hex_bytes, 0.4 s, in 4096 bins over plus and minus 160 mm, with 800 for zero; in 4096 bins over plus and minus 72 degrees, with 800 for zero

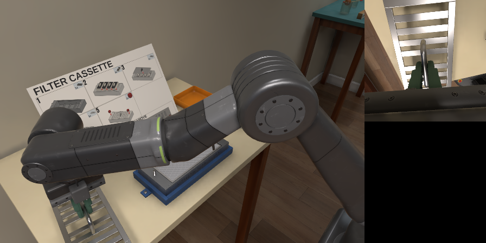R -222 554 403, 1 100 0, 83 0 56, 9. Base. Camera 1496, 0 60 80, 100 0 0

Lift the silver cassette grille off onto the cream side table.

8225FE9397FF8066E6FFF800800800
